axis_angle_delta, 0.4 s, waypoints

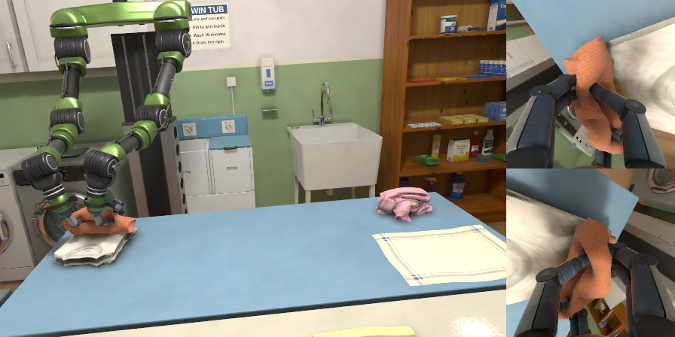R 598 -55 945, -57 0 -82, -73 -48 50, 6, tips 0 -5 141, 12 20 146, -12 17 146. L 596 67 946, -57 0 -82, 72 -48 -50, 4, tips 0 5 141, 12 -16 147, -12 -16 145. Base. Camera 1690 617 1458, -95 -6 -31, -4 100 -6

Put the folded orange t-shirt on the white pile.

right position: 0.0 0.0 0.0; rotation: -0.64 -0.12 -0.76 0.1; gripper: 6.7; thumb: 0.0 -4.1 0.4; index: 0.0 2.4 0.1; middle: 0.0 2.7 0.0
left position: 0.0 0.0 0.0; gripper: 6.5; thumb: 0.0 3.9 0.4; index: 0.0 -2.8 0.0; middle: 0.0 -2.8 0.1
base: 0.0 0.0 0.0
